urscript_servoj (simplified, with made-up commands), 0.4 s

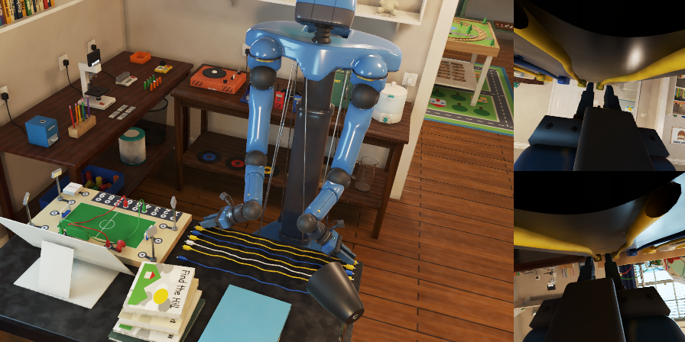R joints -14 17 75 -58 -103 -84, 525 -294 19, 0 -85 -53, 100 0 0, 22. L joints -13 17 75 -58 -102 -85, 528 300 19, 1 85 -53, -100 1 0, 22. Torso joints 597. Base. Camera 1994 237 1306, -82 -19 -55, -27 96 8
right: servoj([-0.2440, 0.2941, 1.3061, -1.0075, -1.7977, -1.4654])
right: rq_move(195)
left: servoj([-0.2315, 0.2905, 1.3147, -1.0082, -1.7733, -1.4840])
left: rq_move(195)
set_torso([0.597])
set_base([0.000, 0.000, 0.0000])

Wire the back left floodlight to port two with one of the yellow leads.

right: servoj([-0.2415, 0.2953, 1.2989, -0.9993, -1.7905, -1.4592])
right: rq_move(255)
left: servoj([-0.2317, 0.2922, 1.3032, -1.0073, -1.7676, -1.4750])
left: rq_move(255)
set_base([0.000, 0.000, 0.0001])
